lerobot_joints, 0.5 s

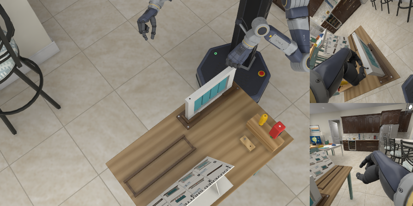R joints 95 35 -67 120 53 -51 31, 500 -322 362, 63 46 -63, 78 -45 44, 9, tips 15 30 124, 15 64 125, 6 43 75, -10 40 66, -22 39 60. L joints 39 53 -69 127 40 -101 41, 398 85 281, -1 1 -100, -93 37 2, 0, tips 17 -35 106, 19 -54 108, 7 -44 67, -10 -42 59, -22 -41 53. Torso joints 611. Base. Camera 1286 308 1779, -32 -27 -91, -51 86 -8
{"right_j1.pos": 94.6, "right_j2.pos": 35.1, "right_j3.pos": -67.1, "right_j4.pos": 119.7, "right_j5.pos": 53.4, "right_j6.pos": -51.3, "right_j7.pos": 31.5, "right_grip.pos": 9, "right_thumb_x.pos": 14.8, "right_thumb_y.pos": 29.8, "right_thumb_z.pos": 124.1, "right_index_x.pos": 15.3, "right_index_y.pos": 64.2, "right_index_z.pos": 125.1, "right_middle_x.pos": 6.5, "right_middle_y.pos": 43.5, "right_middle_z.pos": 74.6, "right_ring_x.pos": -9.9, "right_ring_y.pos": 40.3, "right_ring_z.pos": 66.1, "right_little_x.pos": -21.6, "right_little_y.pos": 39.0, "right_little_z.pos": 59.7, "left_j1.pos": 38.7, "left_j2.pos": 53.4, "left_j3.pos": -68.7, "left_j4.pos": 127.5, "left_j5.pos": 39.6, "left_j6.pos": -101.3, "left_j7.pos": 40.6, "left_grip.pos": 0, "left_thumb_x.pos": 17.1, "left_thumb_y.pos": -35.4, "left_thumb_z.pos": 105.8, "left_index_x.pos": 18.8, "left_index_y.pos": -54.3, "left_index_z.pos": 107.9, "left_middle_x.pos": 6.5, "left_middle_y.pos": -43.6, "left_middle_z.pos": 66.9, "left_ring_x.pos": -9.7, "left_ring_y.pos": -41.7, "left_ring_z.pos": 59.3, "left_little_x.pos": -21.8, "left_little_y.pos": -40.6, "left_little_z.pos": 53.5, "t1.pos": 610.9, "forward.pos": 0.0, "left.pos": 0.0, "turn_left.pos": 0.0}

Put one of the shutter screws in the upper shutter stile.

{"right_j1.pos": 94.5, "right_j2.pos": 35.2, "right_j3.pos": -67.1, "right_j4.pos": 119.7, "right_j5.pos": 53.4, "right_j6.pos": -51.3, "right_j7.pos": 31.4, "right_grip.pos": 9, "right_thumb_x.pos": 14.8, "right_thumb_y.pos": 29.6, "right_thumb_z.pos": 124.1, "right_index_x.pos": 15.1, "right_index_y.pos": 64.5, "right_index_z.pos": 125.1, "right_middle_x.pos": 6.4, "right_middle_y.pos": 43.4, "right_middle_z.pos": 74.6, "right_ring_x.pos": -9.9, "right_ring_y.pos": 40.3, "right_ring_z.pos": 66.2, "right_little_x.pos": -21.4, "right_little_y.pos": 39.1, "right_little_z.pos": 59.8, "left_j1.pos": 43.1, "left_j2.pos": 49.3, "left_j3.pos": -72.0, "left_j4.pos": 128.6, "left_j5.pos": 36.4, "left_j6.pos": -96.9, "left_j7.pos": 38.5, "left_grip.pos": 0, "left_thumb_x.pos": 17.4, "left_thumb_y.pos": -38.7, "left_thumb_z.pos": 104.2, "left_index_x.pos": 18.9, "left_index_y.pos": -51.7, "left_index_z.pos": 106.0, "left_middle_x.pos": 6.5, "left_middle_y.pos": -43.7, "left_middle_z.pos": 66.8, "left_ring_x.pos": -9.8, "left_ring_y.pos": -41.1, "left_ring_z.pos": 60.0, "left_little_x.pos": -21.6, "left_little_y.pos": -40.6, "left_little_z.pos": 53.4, "t1.pos": 610.9, "forward.pos": 0.0, "left.pos": 0.0, "turn_left.pos": 0.0}
